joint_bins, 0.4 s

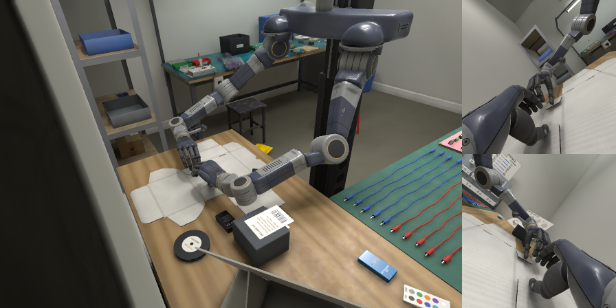R joints 24 53 -65 36 133 -69 -104, 598 -39 41, 11 65 -75, 12 74 66, 35, tips 15 23 124, 21 73 125, 4 73 125, -12 73 122, -28 75 109. L joints 21 48 -46 37 115 -73 -100, 597 41 40, 12 -65 -75, -13 74 -66, 34, tips 15 -23 124, 21 -72 126, 4 -73 125, -12 -73 122, -27 -75 109. Torso joints 541. Base. Camera 880 787 637, -39 -75 -54, -86 51 -7

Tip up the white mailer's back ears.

166 146 103 196 109 147 187 98 128 128 128 128 128 128 128 128 128 128 128 128 128 128 128 160 133 111 195 101 132 192 95 129 128 128 128 128 128 128 128 128 128 128 128 128 128 128 128 128 128 128
